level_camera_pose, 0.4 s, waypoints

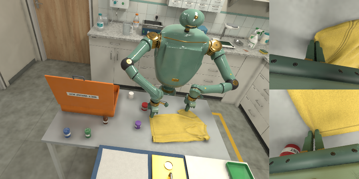R 231 927 882, 0 100 -1, 6 -1 -100, 6. L 526 927 976, -2 100 2, 4 2 -100, 2. Base. Camera 941, 7 62 79, 99 -11 0
R558732470500600499506499400006 L632732494498600502504502400002 B500500500

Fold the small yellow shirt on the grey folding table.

R558731472501600499506499400007 L632731495499600501504501400002
